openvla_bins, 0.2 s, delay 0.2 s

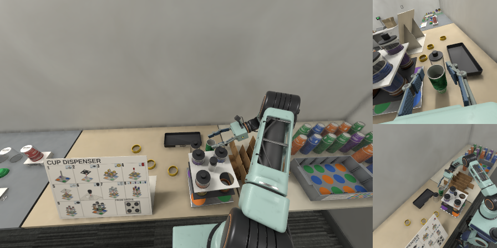R 155 97 821, -89 39 21, -14 -69 71, 68. Base. Camera 773, 0 -72 -69

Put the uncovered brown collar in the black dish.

150 114 106 128 128 128 140 128 128 128
